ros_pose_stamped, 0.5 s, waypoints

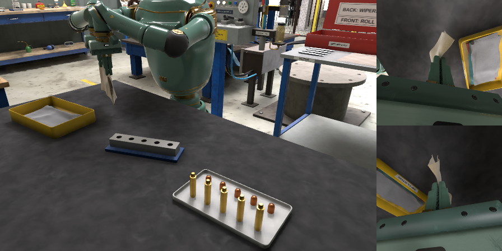R 478 -28 189, 0 0 -100, -94 35 0, 2. L 533 113 190, 0 0 -100, 94 -35 0, 2. Base. Camera 1099 1095 486, -65 -63 -44, -70 72 0
right_pose: {position: {x: 0.4780, y: -0.0281, z: 0.1889}, orientation: {x: -0.570, y: 0.822, z: 0.000, w: 0.001}}
right_gripper: {position: 0.0022}
left_pose: {position: {x: 0.5328, y: 0.1134, z: 0.1900}, orientation: {x: 0.822, y: 0.569, z: -0.001, w: 0.000}}
left_gripper: {position: 0.0023}
base: {forward: 0.0000, left: 0.0000, turn_left: 0.000}

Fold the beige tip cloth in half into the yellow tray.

right_pose: {position: {x: 0.5037, y: -0.0350, z: 0.1897}, orientation: {x: -0.588, y: 0.808, z: -0.016, w: 0.020}}
right_gripper: {position: 0.0027}
left_pose: {position: {x: 0.5516, y: 0.1073, z: 0.1907}, orientation: {x: 0.808, y: 0.589, z: 0.022, w: 0.016}}
left_gripper: {position: 0.0028}
base: {forward: 0.0000, left: 0.0001, turn_left: 0.000}
